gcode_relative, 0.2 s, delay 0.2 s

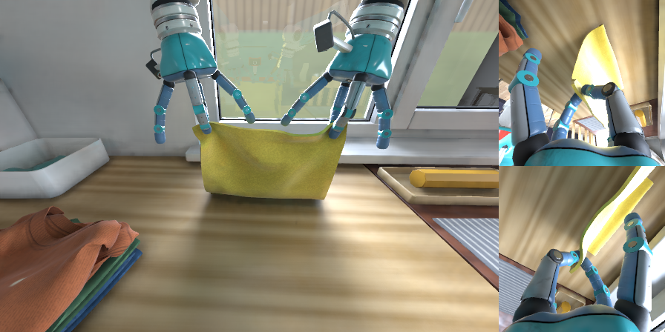R 446 -136 178, -13 19 -97, 96 -23 -17, 0, tips 0 -8 121, 78 0 121, 0 4 119, -75 0 122. L 457 72 180, -13 -19 -97, 97 18 -16, 1, tips 0 8 120, 75 0 122, 0 -6 120, -75 0 122. Base. Head 0 30. Camera 168 0 274, 86 0 -50, 0 -100 0

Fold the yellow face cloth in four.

T1 G91 G1 X-15.2 Y0.0 Z-12.6 A-0.5 B1.3 C0.0 S0.0
T2 G91 G1 X-15.2 Y0.1 Z-12.5 A0.4 B0.9 C0.1 S0.0
